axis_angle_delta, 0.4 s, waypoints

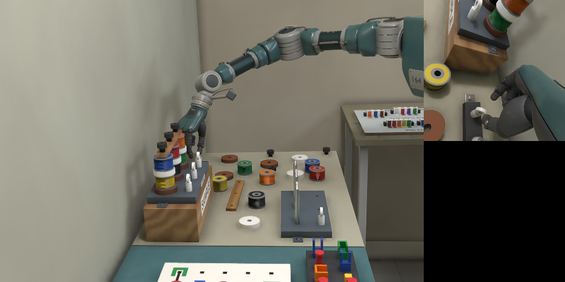R 630 -390 91, 0 0 -100, 88 47 0, 14, tips 15 26 124, 15 68 126, 7 43 74, -9 41 66, -21 39 59. Base. Camera 1220 1091 620, -38 -87 -30, -91 42 -6

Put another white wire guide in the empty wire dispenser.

position: 0.1 0.0 -1.2; rotation: 0.03 -0.83 0.56 0.6; gripper: 1.4; thumb: 0.0 -0.1 0.0; index: -0.1 0.0 0.0; middle: 0.0 0.0 0.0; ring: 0.0 0.0 0.0; little: 0.1 0.0 -0.1
base: 0.0 0.0 0.0
